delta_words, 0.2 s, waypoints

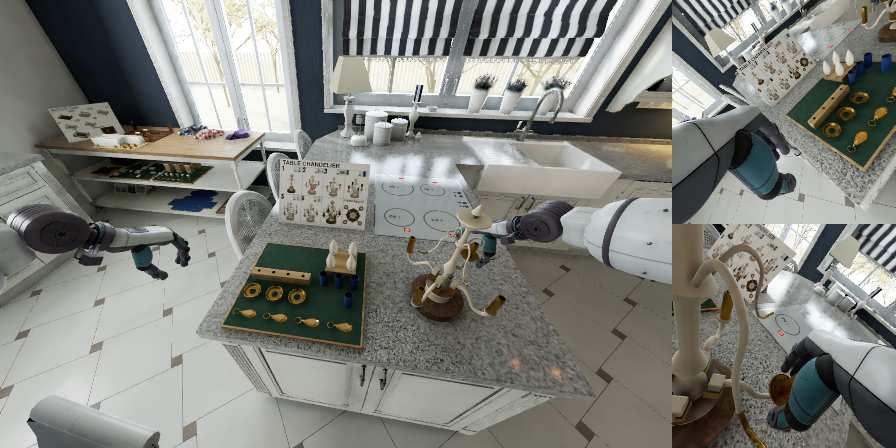R 454 558 521, 0 100 0, -28 0 96, 65, tips 22 14 154, 30 100 155, 6 100 154. L -463 495 410, -1 100 0, -47 -1 -88, 34, tips 21 -31 153, 30 -85 155, 6 -85 155. Base. Head 13 40. Camera 698, 0 64 77, 100 0 0

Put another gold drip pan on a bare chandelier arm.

R open 4t499499500i500502500m500503500 L right 0 open 1t500500500i500501500m500500500 B500500500 E499500
